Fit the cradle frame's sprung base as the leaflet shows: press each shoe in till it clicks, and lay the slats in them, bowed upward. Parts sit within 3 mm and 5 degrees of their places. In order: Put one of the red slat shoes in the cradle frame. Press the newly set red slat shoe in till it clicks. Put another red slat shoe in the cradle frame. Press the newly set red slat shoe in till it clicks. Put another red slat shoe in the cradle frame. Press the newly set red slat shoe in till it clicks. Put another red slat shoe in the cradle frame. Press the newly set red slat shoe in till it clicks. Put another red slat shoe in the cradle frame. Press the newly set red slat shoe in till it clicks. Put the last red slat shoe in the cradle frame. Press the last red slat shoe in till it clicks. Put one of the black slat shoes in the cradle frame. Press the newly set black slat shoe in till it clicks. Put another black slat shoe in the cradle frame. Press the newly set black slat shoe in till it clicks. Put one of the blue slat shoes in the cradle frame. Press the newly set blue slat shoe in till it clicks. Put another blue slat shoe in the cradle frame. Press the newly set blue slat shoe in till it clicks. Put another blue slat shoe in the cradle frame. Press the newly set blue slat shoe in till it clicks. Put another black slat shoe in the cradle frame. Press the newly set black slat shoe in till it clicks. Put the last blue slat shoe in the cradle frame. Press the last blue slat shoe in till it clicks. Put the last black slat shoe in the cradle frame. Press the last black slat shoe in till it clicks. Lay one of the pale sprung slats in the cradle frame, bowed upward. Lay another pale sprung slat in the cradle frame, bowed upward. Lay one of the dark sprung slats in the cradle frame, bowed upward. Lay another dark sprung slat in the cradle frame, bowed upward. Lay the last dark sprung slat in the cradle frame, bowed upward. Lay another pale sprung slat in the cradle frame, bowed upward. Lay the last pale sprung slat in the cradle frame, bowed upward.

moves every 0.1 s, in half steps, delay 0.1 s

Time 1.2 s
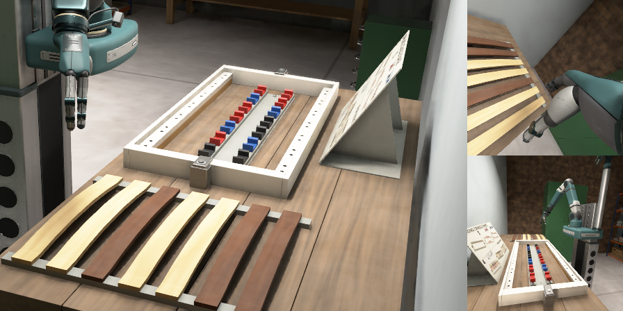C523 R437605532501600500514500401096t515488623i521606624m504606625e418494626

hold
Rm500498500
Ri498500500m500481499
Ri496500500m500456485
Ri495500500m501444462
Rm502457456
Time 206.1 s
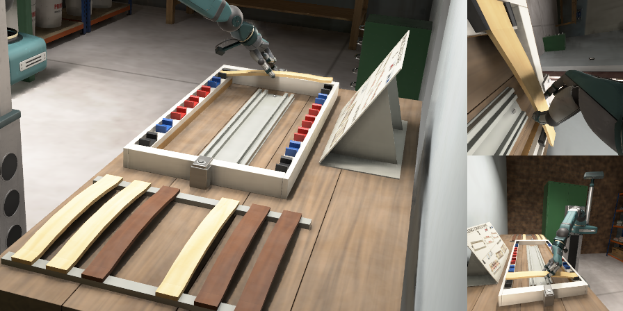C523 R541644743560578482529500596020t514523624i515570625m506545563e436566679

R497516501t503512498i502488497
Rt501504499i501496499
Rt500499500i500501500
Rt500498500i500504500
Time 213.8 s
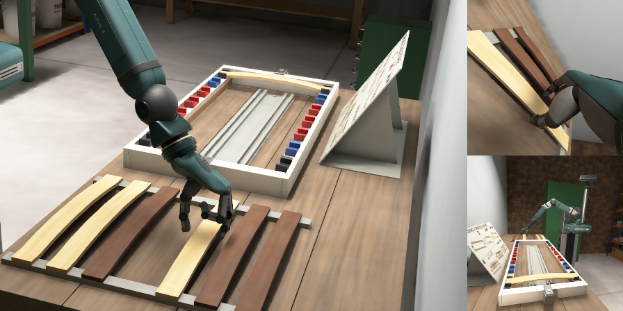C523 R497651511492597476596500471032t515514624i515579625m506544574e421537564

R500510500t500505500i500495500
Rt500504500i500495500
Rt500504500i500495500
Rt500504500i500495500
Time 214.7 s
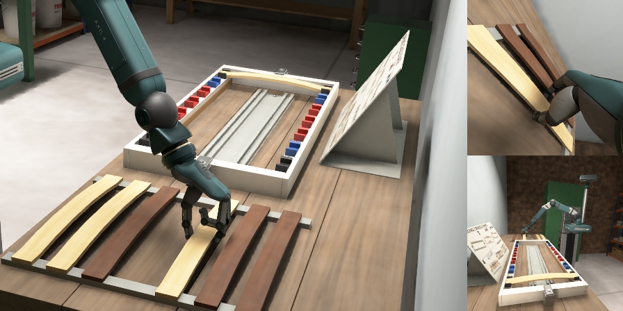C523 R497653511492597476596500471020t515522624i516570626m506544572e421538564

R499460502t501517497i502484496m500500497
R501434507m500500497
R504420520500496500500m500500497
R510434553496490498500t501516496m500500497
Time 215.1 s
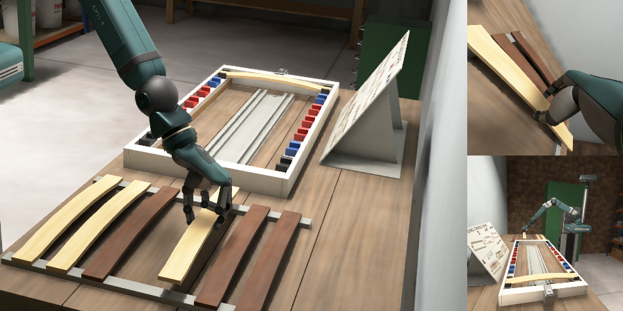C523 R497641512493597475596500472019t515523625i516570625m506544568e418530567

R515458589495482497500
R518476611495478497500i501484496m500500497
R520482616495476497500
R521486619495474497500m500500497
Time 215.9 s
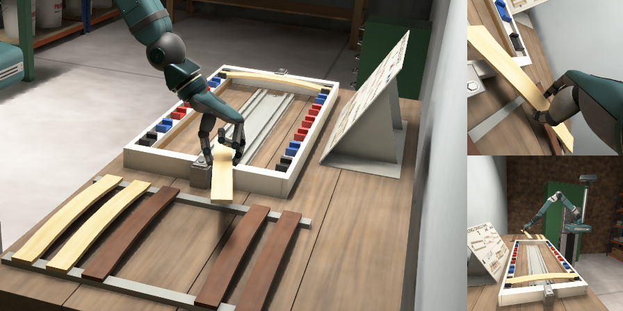C523 R505632556507594467600495505019t515523624i515570625m506544563e417516588

R522488621495472497500
R520490622495472497500
R520490620495472496500
R520490620495472496500
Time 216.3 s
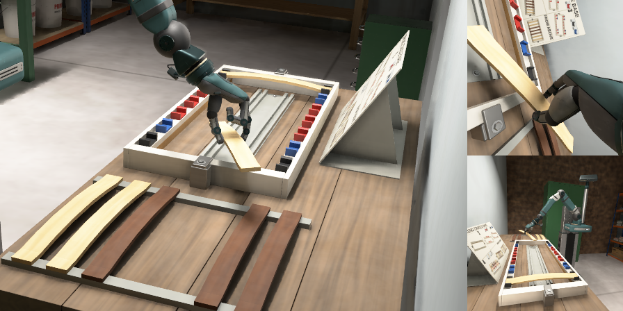C523 R509629580516592465597493525020t515523624i515570625m506545563e417514598

R520490620495472496500
R520490620495472497500
R520490620495472497500
R520488620495472496500
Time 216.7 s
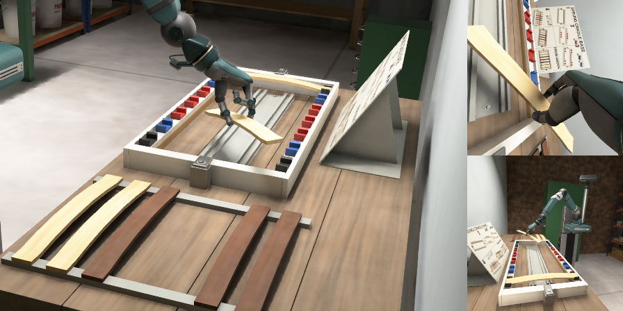C523 R513627603525590465589493544020t515523624i515570625m506545563e418514607

R520490620494472495500
R519490619495472497500
R518490621495474497500
R518490621495474496500
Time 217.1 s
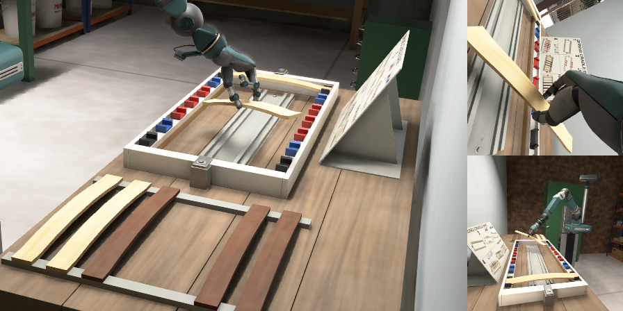C523 R518625627534588466579493561020t515523624i515570625m506545563e419515616

R520490620494474495500
R520490620494474495500
R519490619495476497500
R517490619495476497500
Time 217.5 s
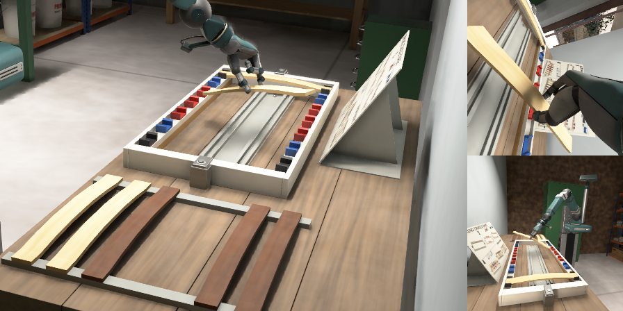C523 R522623651542586470566494575020t515523624i515570625m506545563e420518626

R519490619495476496500
R519494619495476496500
R519498619495478496500
R519500619495478496500
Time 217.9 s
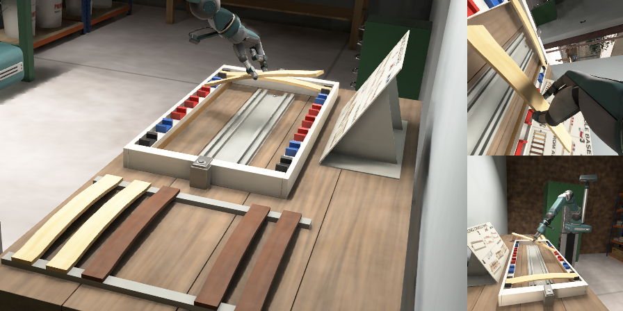C523 R526622675549583473553496585020t515523624i515570625m506545563e422525635

R519500619494478495500
R517500619494478495500
R517500619495480496500
R519498615495480496500
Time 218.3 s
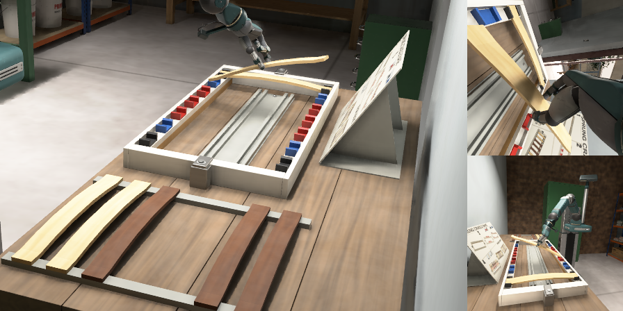C523 R531622699554581478540499592020t515523624i515570625m506545563e425536645

R517498610495482497500
R512500587495486497500
R508500562497490496500
R503498530
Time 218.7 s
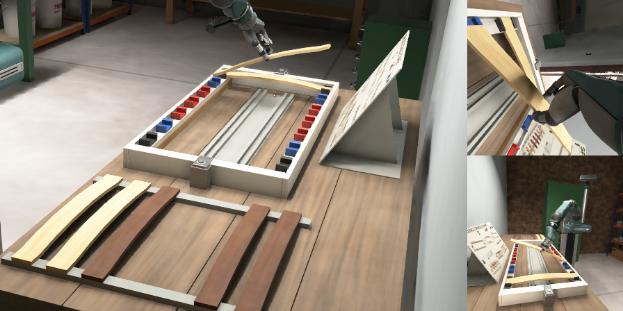C523 R534622717558579480530502595020t515523624i515570625m506545563e427550653

R501498512
hold
hold
hold
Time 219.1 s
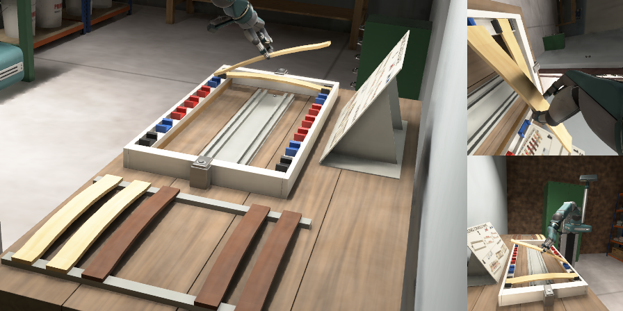C523 R534622719558579481529501596020t515523624i515570625m506545563e427552654

hold
R496500500501498498500
R490502502502498496500
R488506501503498495500
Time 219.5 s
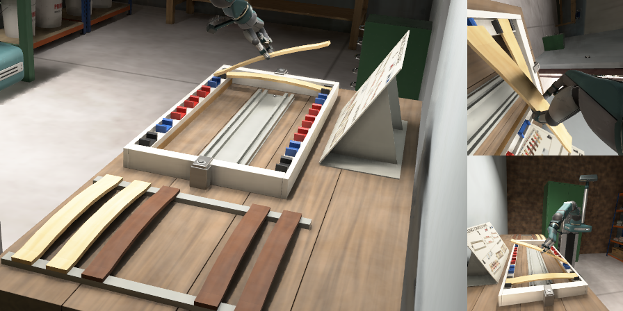C523 R533622719560578482529500596020t515523624i515570625m506545563e427550654

R490514502
R495522502501498498500
R500530500
R503534499
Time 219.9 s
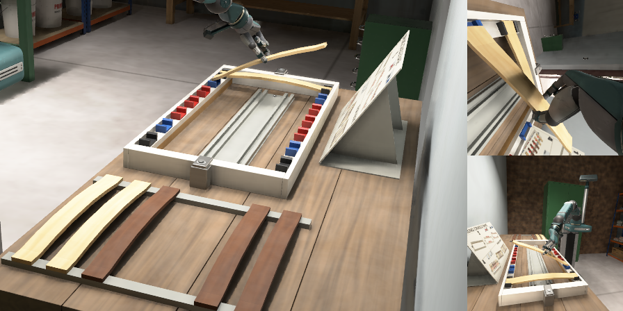C523 R532626719561577483528499596020t515523624i515570625m506545563e426550654

R505540498501500498500
R507550499
R508556497
R505556498498500499500
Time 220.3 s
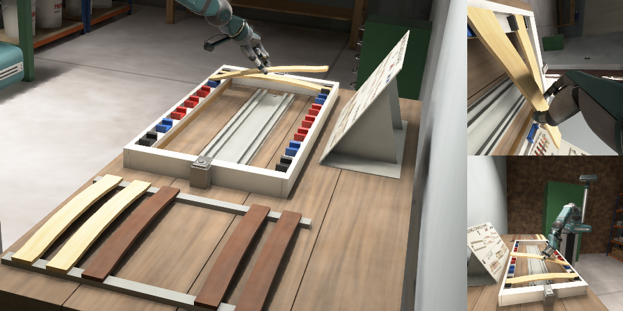C523 R533636719562577483528499596020t515523624i515570625m506545563e428558655

R501552498
R500540500
R500528500
R500518500
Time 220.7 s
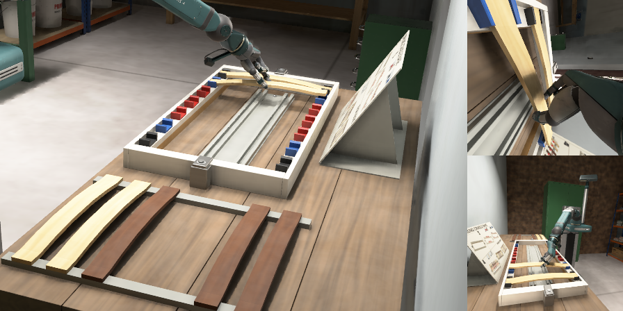C523 R534644719562577482528500596020t515522624i515570625m506545563e429565655

R498514499t501512497i502488497
Rt501504499i501496499
R497502501t500499500i500501500
Rt500497500i500503500
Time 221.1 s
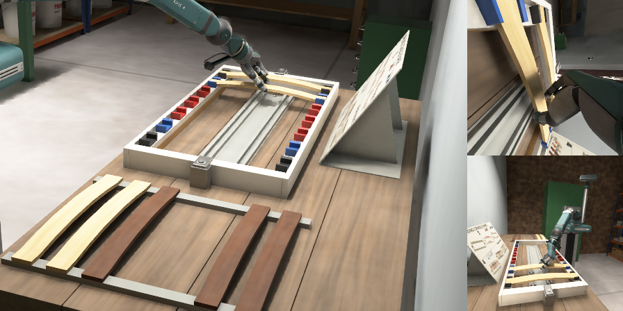C523 R534646718562576482528499596022t514521624i515571625m506545563e429566655

Rt500495500i500505500
Rt501493500i500508500m500499505
Rt501495500i500506500m500498507
Rt501498500m500498508
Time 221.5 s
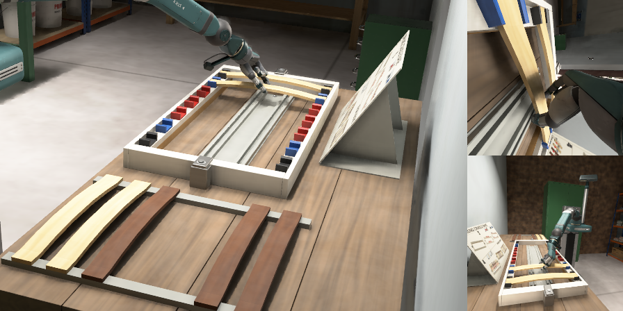C523 R534646719562577482528500596031t515515624i515578625m506543567e429566655

Rm500500506
Rm500501505
hold
hold
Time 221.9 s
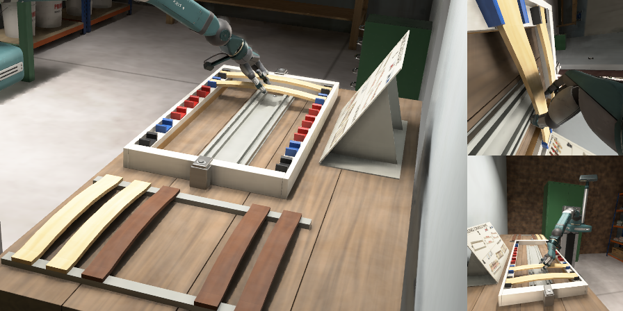C523 R534646719562577482528500596031t515515624i515579625m506543574e429566655

R500482500t500499500
R500464496
R498452468502506501500
R493460435504512502500
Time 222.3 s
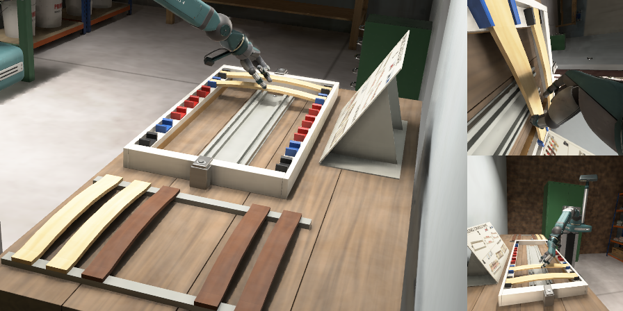C523 R533641716562577482529499596032t515514624i515579625m506544574e429559654

R491474407505516503500
R489490393506518505500
R490500387506520505500
R490502385506522505500
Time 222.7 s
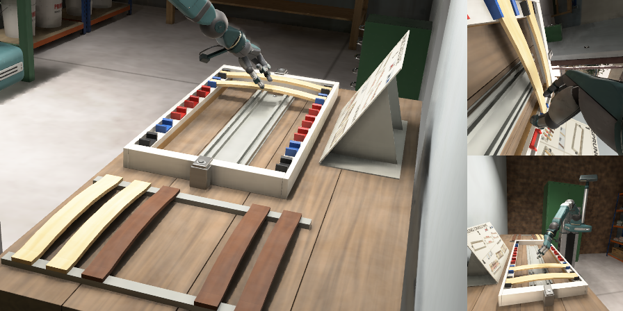C523 R531637696558579478541495591032t515514624i515579625m506544574e429543646

R491500383506522505500
R491500383506522505500
R492500381506522505500
R492500381506524505500
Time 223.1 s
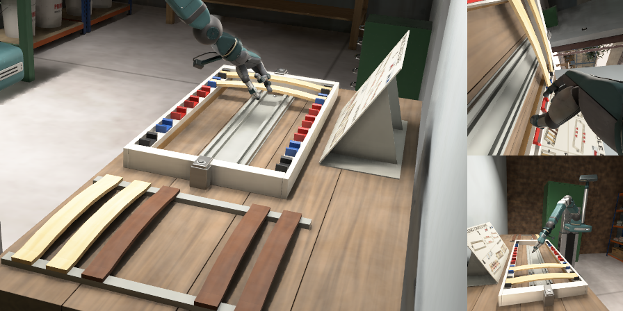C523 R529638673551582474555492583032t515514624i515579625m506544574e428535636

R492500381506524505500
R489500382506524505500
R491500383505524504500
R492500381505524504500
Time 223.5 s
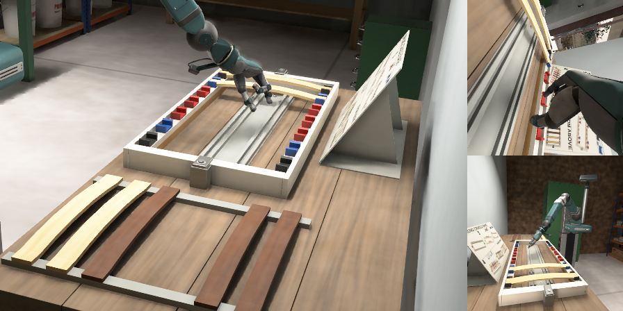C523 R526638649544585470568491573032t515514624i515579625m506544574e428529626

R490502380506526505500
R490500380506526505500
R490500380506526505500
R489500382506526505500
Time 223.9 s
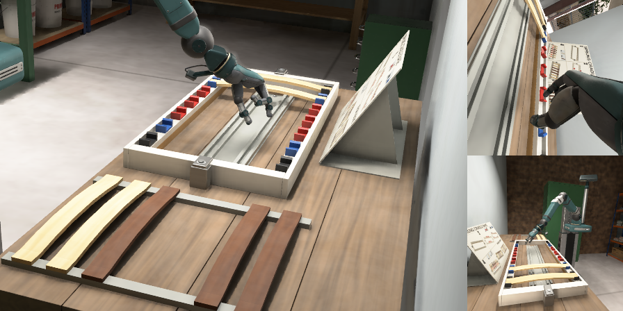C523 R524638625535588467581490558032t515514624i515579625m506544574e428526616

R489500382507526503500
R490500380505526503500
R490500380505526504500
R490500380506526505500
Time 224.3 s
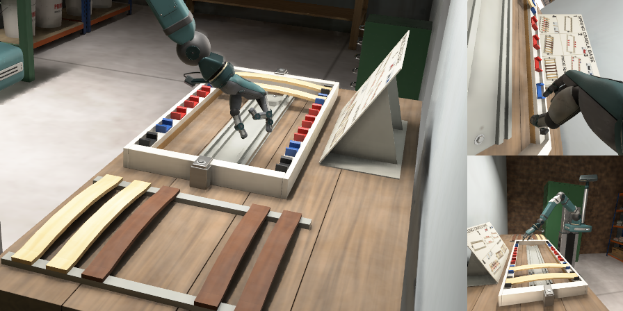C523 R522638602526590465590490542032t515514624i515579625m506544574e427524606

R489498382507528503500
R488498381507528503500
R488498379507526503500
R490500380506526505500
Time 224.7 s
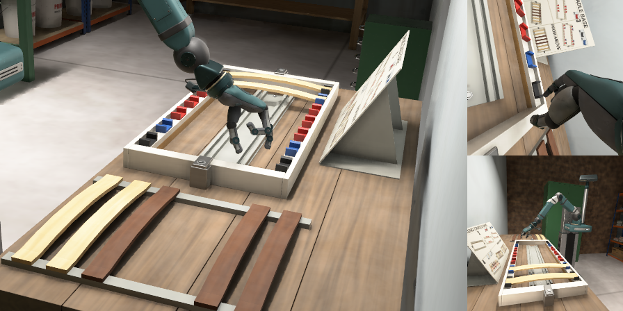C523 R520638578517593466597491523032t515514624i515579625m506544574e426524596

R490502380506526505500
R488504379505526503500
R488508381505524503500
R487514383507524503500
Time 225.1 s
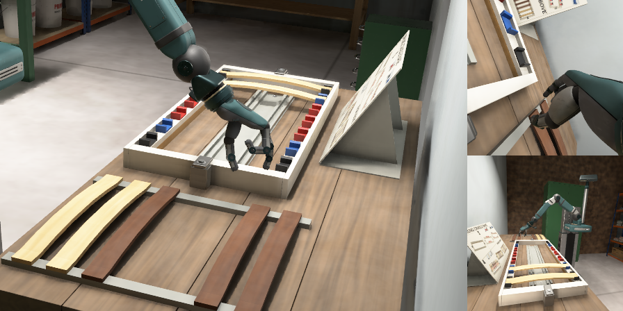C523 R517639554508594468600493505032t515514624i515579625m506544574e426527586

R488516381506524505500
R488516381505524503500
R488516381505524503500
R487516383505522503500
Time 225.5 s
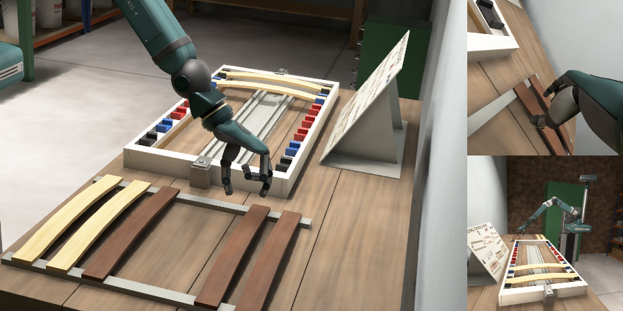C523 R515643531500596472599496487032t515514624i515579625m506544574e426534575

R488516386505522503500
R488514395505520503500
R491512416505514503500
R492508441504510502500
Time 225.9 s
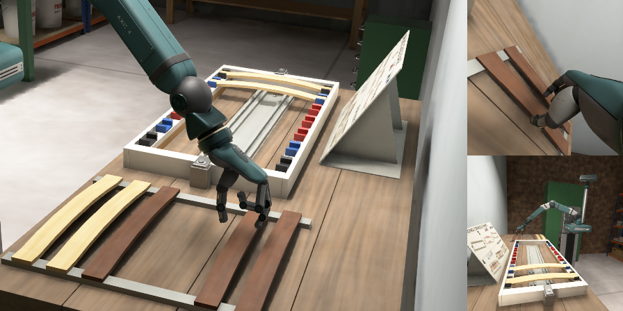C523 R513646510494597477596499474032t515514624i515579625m506544574e426544566

R495504469
hold
hold
hold
R500512500500500500500
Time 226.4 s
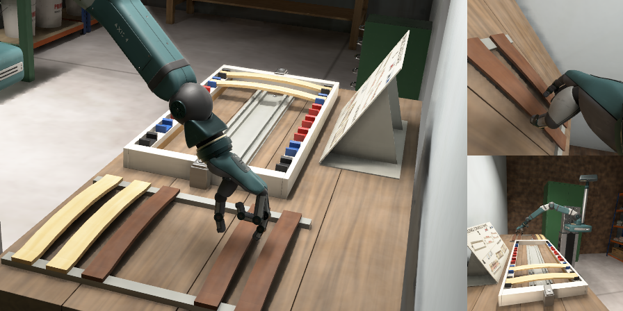C523 R512646506493597478596500471032t515514624i515579625m506544574e425546564

R500524500
R500530500
R501526498t500505500i500495500
R498520499
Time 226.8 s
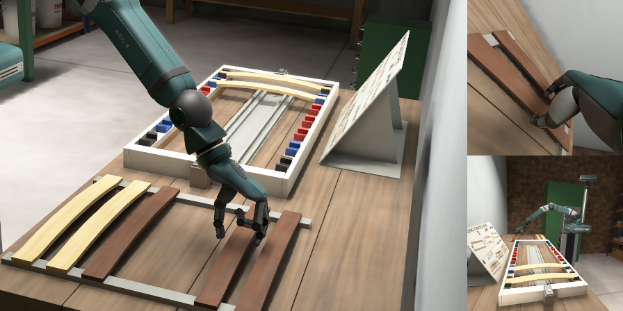C523 R512651506493597478596500471032t515514624i515579625m506544574e426550563

R500510500t500505500i500495500
Rt500504500i500495500
Rt500504500i500495500
Ri500495500
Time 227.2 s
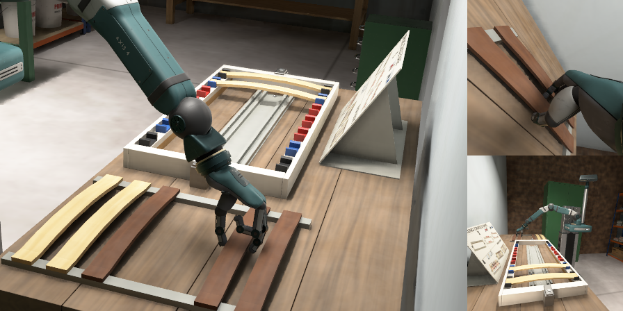C523 R512653506493597478596500471024t515520624i515573625m506544574e427551563

Rt500501500i500495500
Rt500504499i501495499
Rt501511498i502489497m500500497
R498498499t501516497i502485496
R498482499t501516497m500500497
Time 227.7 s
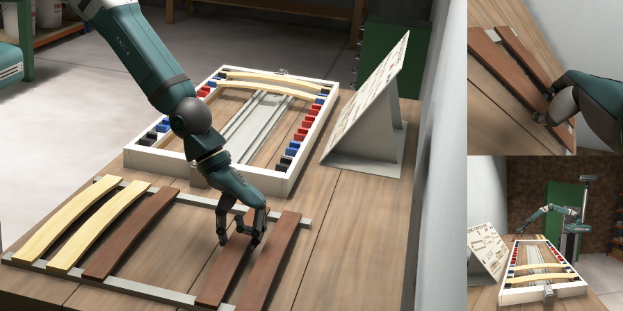C523 R512653506493597478596500471020t515521624i516569625m506544572e427551563

R499460502t501517496i502485496m500500497
R501432507m500500497
R501420521498496499500m500500497
R505432555496490498500
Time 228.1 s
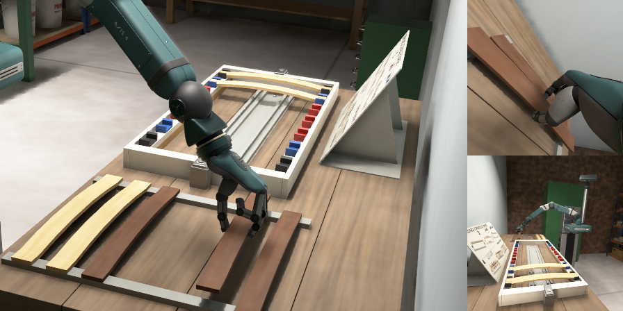C523 R512641508494597477596499472020t515522624i516569625m506544568e424542565

R508458590495484497500m500500497
R510474611495478497500
R509482617493476497500
R510484620493476497500m500500497
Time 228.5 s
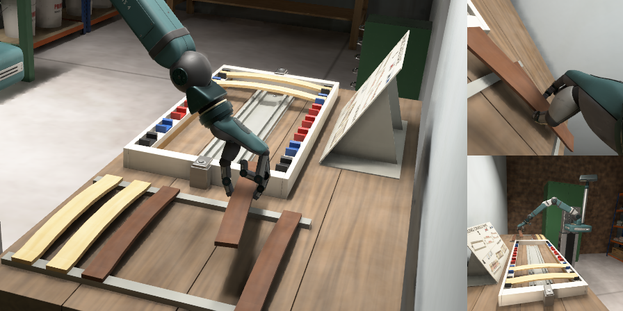C523 R514634528500596472599496486020t515522624i516569625m506544566e423530575

R512484621495476497500
R512484621495476497500
R510486620495476497500m500501499
R510486620495474497500
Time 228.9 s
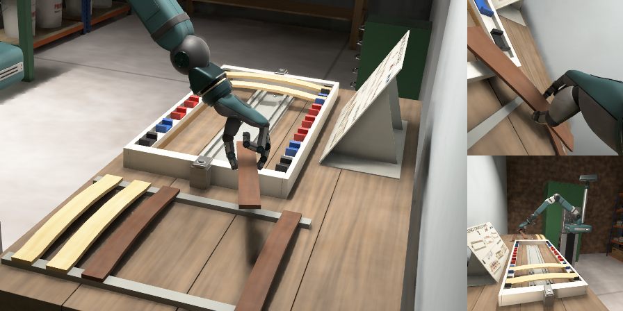C523 R516631552507594468600493503020t515522624i516569625m506544563e422523586

R512486621493474497500
R512488621493474497500
R511490622495474497500
R511488622495474497500
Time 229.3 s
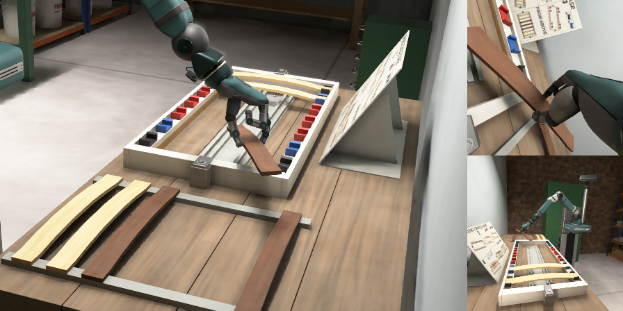C523 R518629576516592465597492522020t515522624i516569625m506545563e421519596

R511490622493472497500
R509490621493472497500
R509488621494472495500
R509488621495474496500
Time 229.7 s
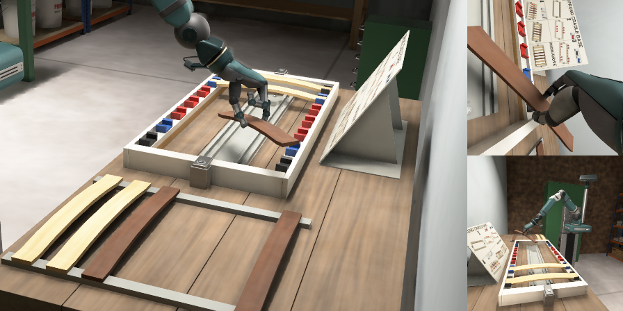C523 R521626600525590465590491542020t515522624i516569625m506545563e421517606

R509490621495474497500t502516497
R510490620493472497500
R509490621493472497500
R509488621494474495500
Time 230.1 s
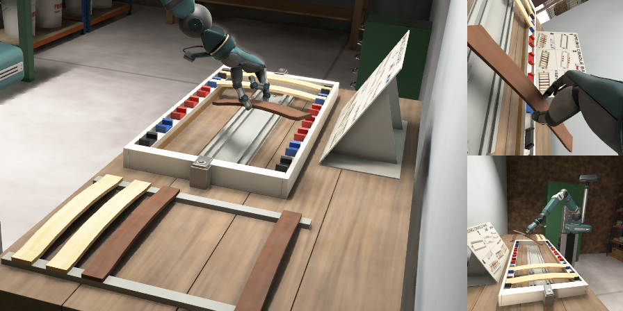C523 R523624624534588466581491559020t516522624i516569625m506545563e421517615

R509488621495474496500
R509488621494474495500
R509488621493474497500
R509490621493474497500
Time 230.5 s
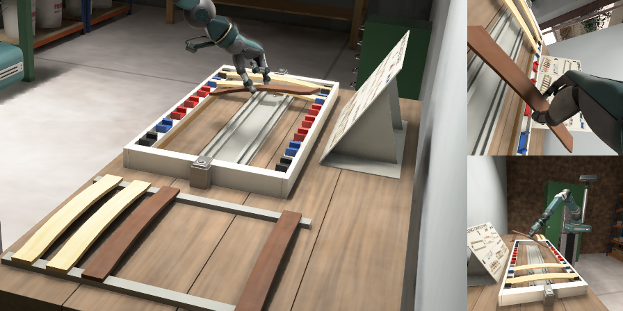C523 R525622648543585469568492573020t516522624i516569625m506545563e421519624

R510492620495476496500
R507494621495476496500
R507496621494476495500
R507498621493476497500
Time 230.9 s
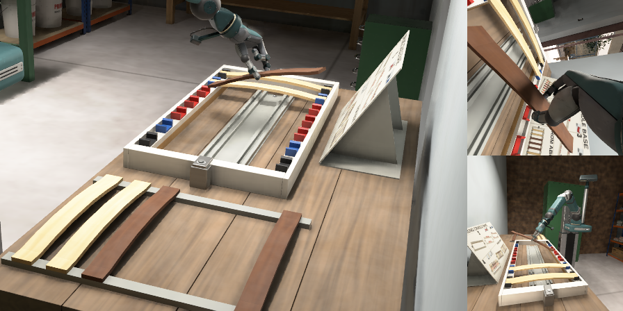C523 R527620672550582473554494584020t516522624i516569625m506545563e422524634

R510498620494478495500
R509498621494478495500
R507498621494478495500
R506500618494480495500
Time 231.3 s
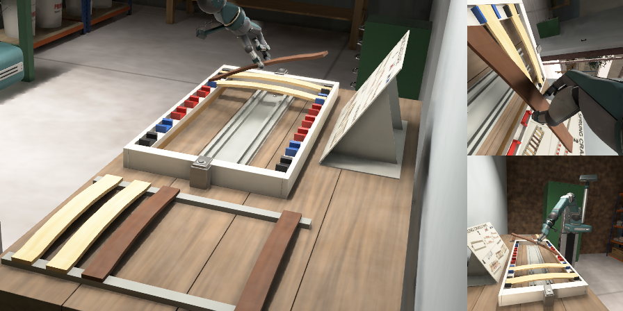C523 R530620697556580478540498592020t516522624i516569625m506545563e424533644

R508500610495482496500
R505500587495486496500
R502498561497490496500
R500498533498494499500
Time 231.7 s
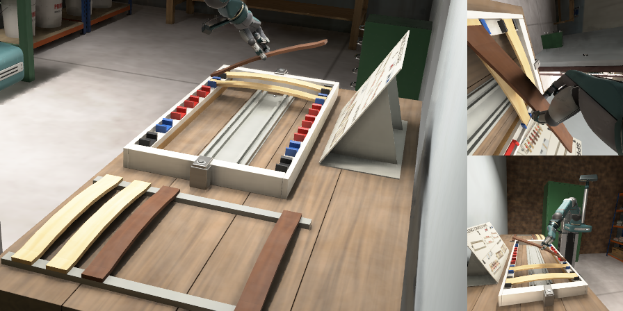C523 R531620715560578481530500596020t516522624i516569625m506545563e425543651

hold
hold
hold
R498498499501500498500 B499500500
